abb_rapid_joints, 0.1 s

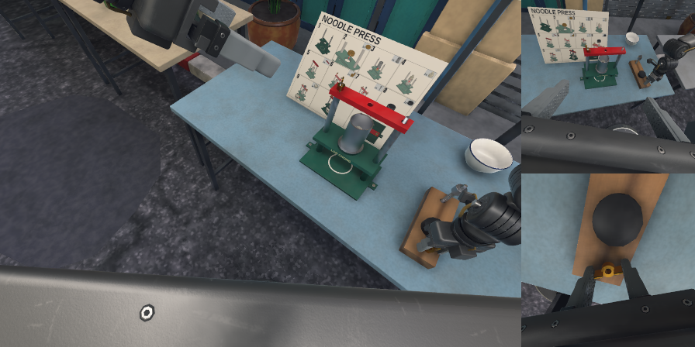R joints 85 71 -122 129 -61 -24 -34, 300 -421 49, 0 0 -100, -7 -100 0, 39. L joints 121 36 -70 138 -62 5 -30, 402 41 512, 38 -67 -64, -86 -50 1, 110. Torso joints 710. Base. Camera 118 4 671, 52 3 -85, 6 -100 0
T_ROB_R: MoveAbsJ [84.5,71.2,-121.9,129.0,-60.8,-23.6,-33.7], vmax, fine, tool0;
T_ROB_R: g_MoveTo 38.7;
T_ROB_L: MoveAbsJ [121.2,35.7,-70.1,137.9,-62.3,4.7,-29.7], vmax, fine, tool0;
T_ROB_L: g_MoveTo 110.0;
Set_torso [710.3];
Set_base [0.0,0.0,0.0];

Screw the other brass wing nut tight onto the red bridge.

T_ROB_R: MoveAbsJ [90.9,71.3,-119.3,133.6,-68.5,-18.8,-27.8], vmax, fine, tool0;
T_ROB_R: g_MoveTo 0.8;
T_ROB_L: MoveAbsJ [121.2,35.8,-70.1,137.9,-62.3,4.7,-29.7], vmax, fine, tool0;
Set_base [0.1,0.0,0.0];
